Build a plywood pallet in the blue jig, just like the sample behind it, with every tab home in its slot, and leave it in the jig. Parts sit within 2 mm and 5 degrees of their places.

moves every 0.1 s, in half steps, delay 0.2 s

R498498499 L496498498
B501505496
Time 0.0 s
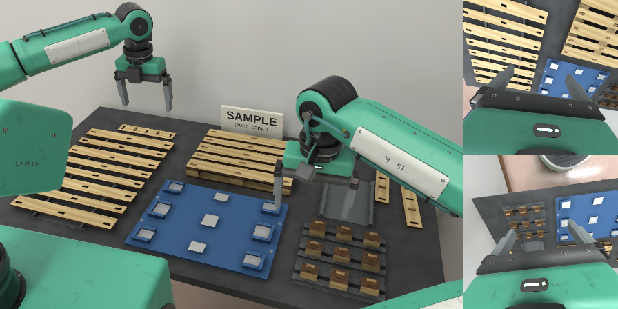C537 R534630380500600501403500525110e594589310 L443629471499600500597501476110e366586421

L499498497 B502517487
B504533475
B506545466
B508551461
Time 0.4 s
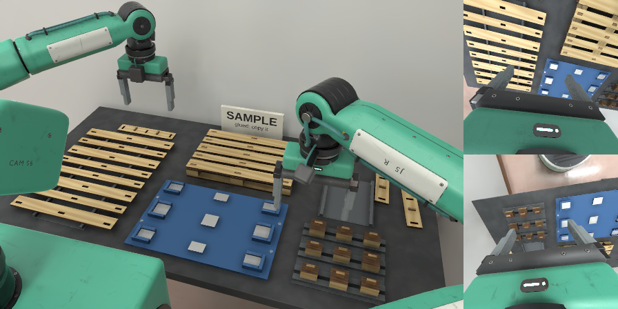C537 R533630379499600501404499528110e592589309 L444629472499600500596501473110e365586423

R496498498 B508550462
B506543467
B504530477
B502514489
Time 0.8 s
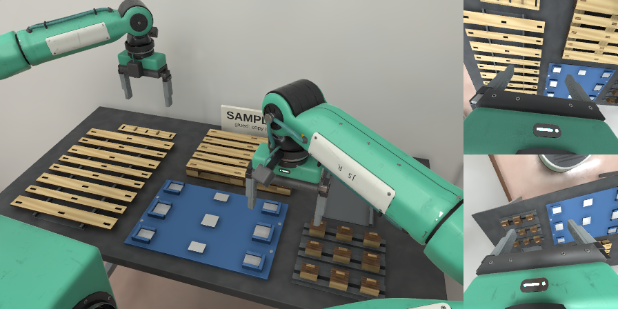C537 R520629377500600500407500538110e573589300 L443629480499600500593501463110e360586438

hold
hold
hold
hold
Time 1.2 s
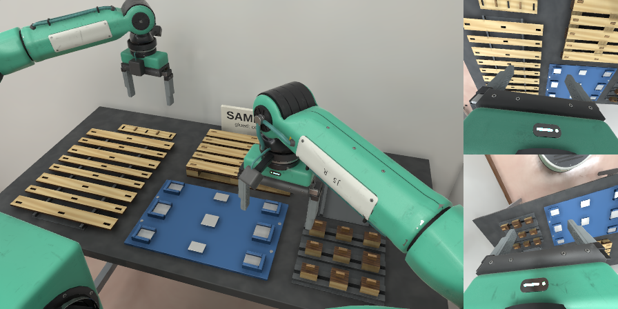C537 R518630376500600501409500541110e566589296 L444629481499600500592501460110e359586444

hold
hold
hold
hold
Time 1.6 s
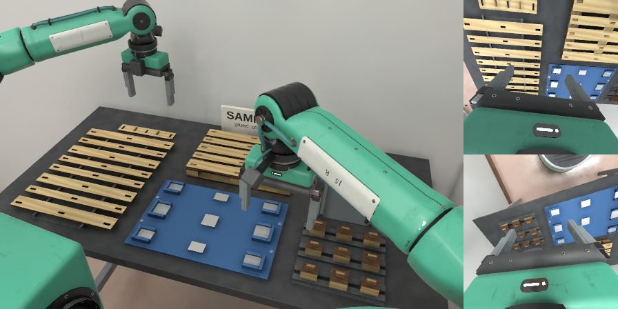C537 R518630376500600501409500541110e566589296 L444629481499600500592501460110e359586444

R504510500500514500460 L485512505500514500460
R512524503500530500460 L471530512500532500460
R520540508500548500460 L457550521500550500460
R527550509500562500460 L447562528501564498460
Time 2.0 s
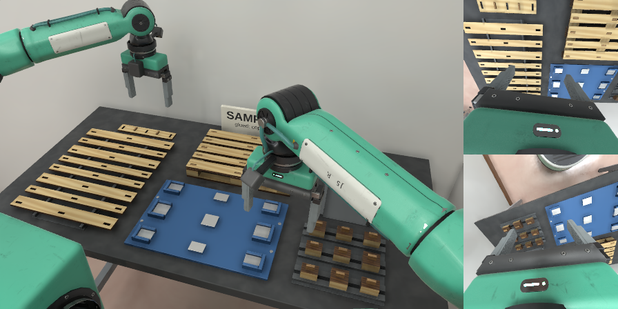C537 R520631376500600501412500547098e566589296 L442631482499600500588501453095e358587444

R529556508500568500470 L442568530501570498468e455536505
R531556509500570500500e502514494 L440568529500572500500
R531556509500570500500e501508498 L440568529500572500500
R531556509501570498500 L440568529500572500500
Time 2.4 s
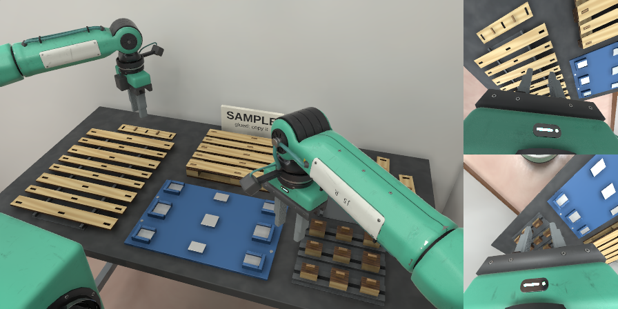C537 R526643378500600500442500582039e567594294 L431645488499600500557500418034e349595446

R531556509499570497500 L440570529500572500500
R531558509500570500500 L442568530501570498500
R528560510500566500500 L447568528501564498500
R527562507501558498500 L454566522502556501500
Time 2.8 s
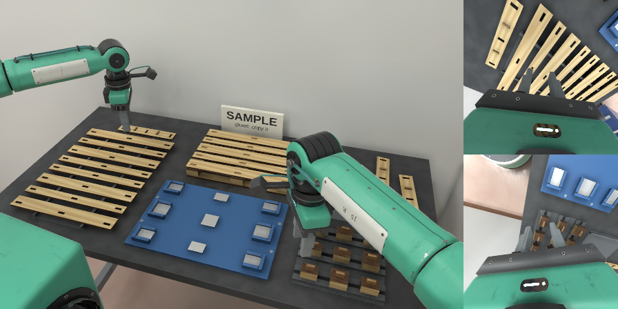C537 R533656380500600500492500600039e568597293 L419660494500600500506500400034e340603446

R517554505501538498500 L470556514502536501500
R508542501500520500500 L484544506500518500500e497518501
R501522498 L496522500e504506502
R499506497
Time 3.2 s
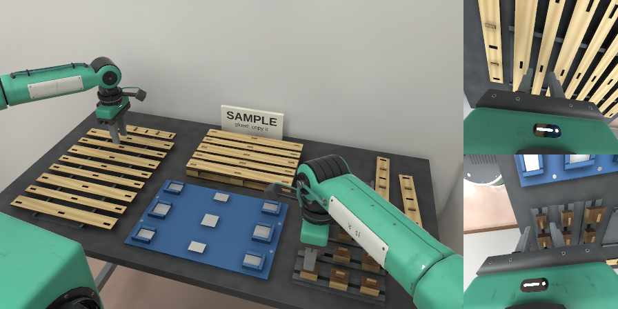C537 R538669382500600500528500596039e568601294 L411674499500600500472500404034e335611445

L499498497
hold
hold
hold
hold
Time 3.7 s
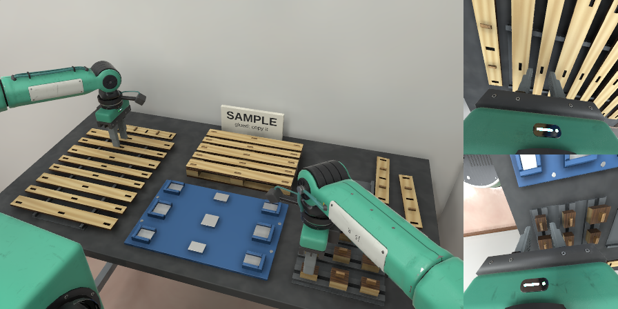C537 R539671382500600500530500595039e568602294 L410676499500600500470500405034e334611445

R496496498 L497496497
R496494498
hold
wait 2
L500516496
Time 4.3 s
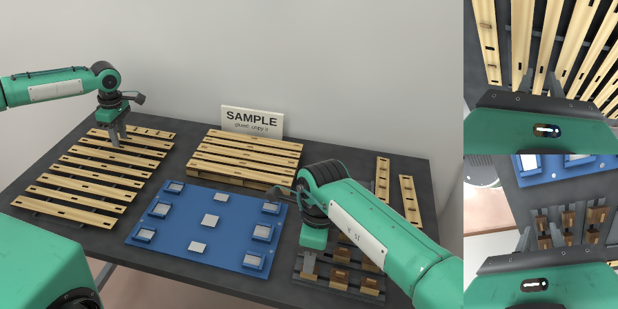C537 R538670382500600500530500596039e568602294 L410675499500600500470500405034e334611445

L499530493
L498526495
L498512499502500501500
hold
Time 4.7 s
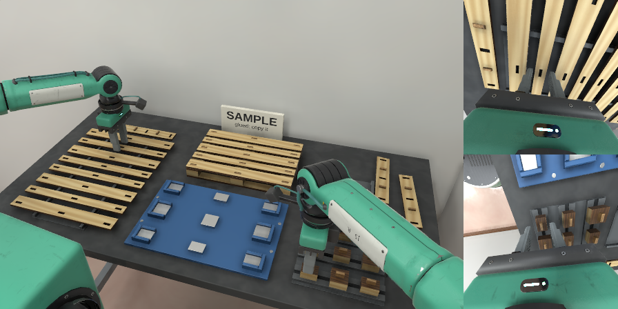C537 R538670382500600500530500596039e568602294 L410680498500600500470499405034e334613445

hold
L498498499500500500466
hold
hold
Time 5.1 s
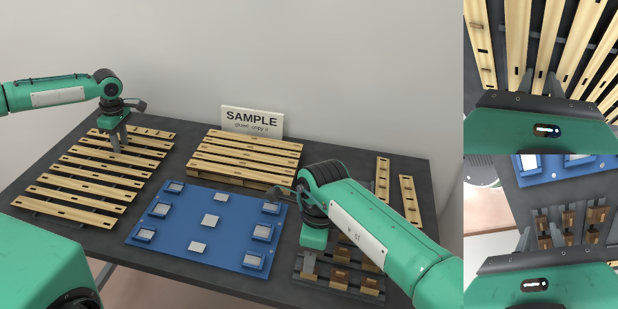C537 R538670382500600500530500596039e568602294 L410681498499600500470500405032e334614445

hold
L499494497
L499474497
L500452496
L510436480
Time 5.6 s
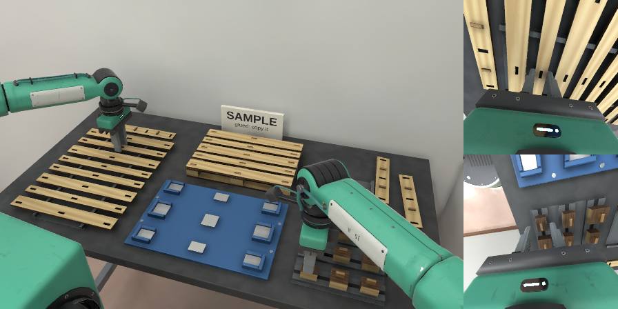C537 R538670382500600500530500596039e568602294 L410680498499600500470500405024e334614445

L523434460e501466498
Re500496506 L539456436
L553482418
L560498408
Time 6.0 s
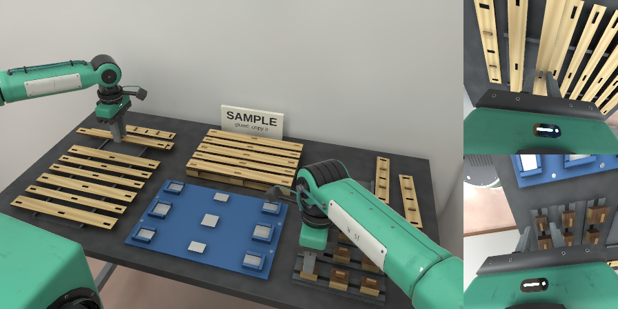C537 R538670382500600500530500596039e568602294 L414667492500600501470501404024e334608445

L561500406
L560498408
L560498408e541498506
L561498406e545496506
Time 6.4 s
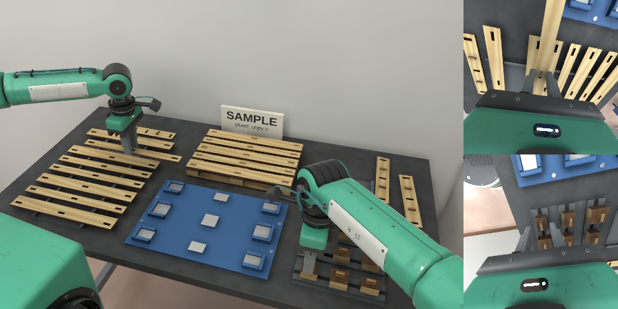C537 R538670382500600500530500596039e568601294 L427667473499600501470501404024e337607446

L561498406e550500505
L560500408e557498504
L559500410
L559498410
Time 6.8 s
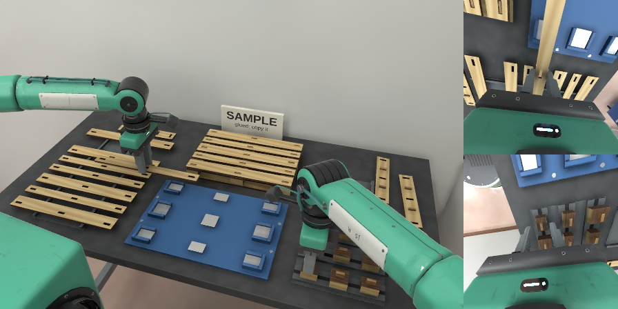C537 R539670382500600500530500596039e568601294 L441667453499600501470501404024e347606447

L560498408
L560498408
L560498408e575496492
L557498409e576496488
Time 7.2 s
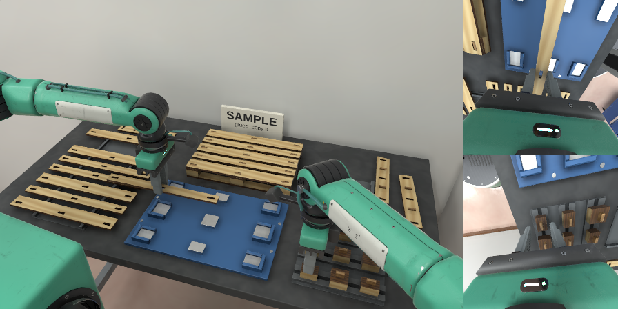C537 R539670382500600500530500596039e568601294 L454667433499600501470500404024e361606447

L557498409e582502484
L559500410e584504481
L556504413e581506477
L544522431e566512477
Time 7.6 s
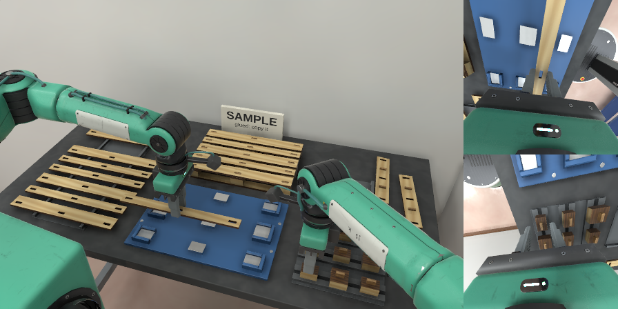C537 R539670382500600500530500596039e568601294 L468667413499600501470500404024e378605444

Re500502500 L530538454
L514542478
L501532492
R496500498 L496522498
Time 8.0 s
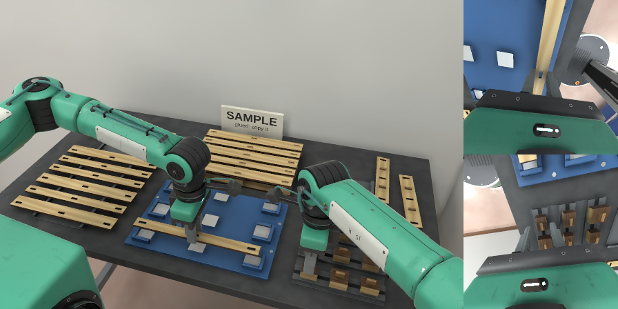C537 R539670382500600500530500596039e568602294 L477673400499600501470500405024e393607440

hold
hold
hold
hold
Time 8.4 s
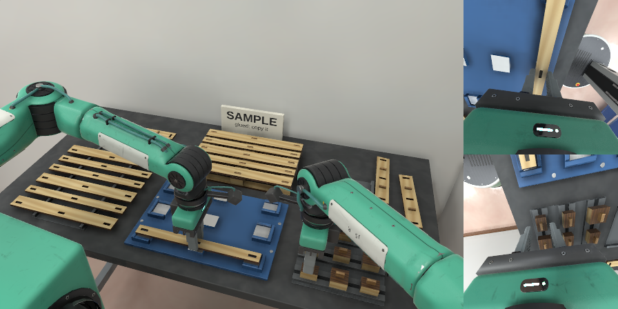C537 R539670382500600500530500596039e568601294 L477677400500600501470500405024e393610439

hold
hold
hold
L496498500
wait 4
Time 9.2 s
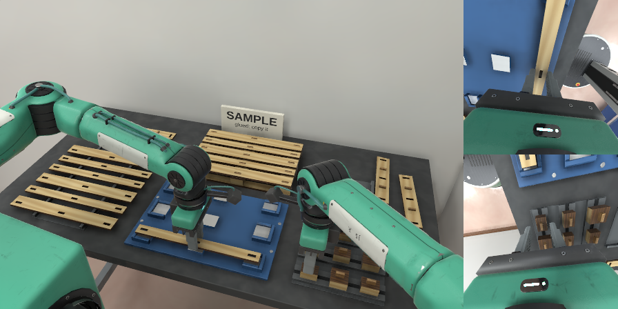C537 R539670382500600500530500596039e568601294 L476677400500600501470500405024e393610440

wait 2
L498500499
L501502498
L499504497
L498504499
L497504501
L498504499
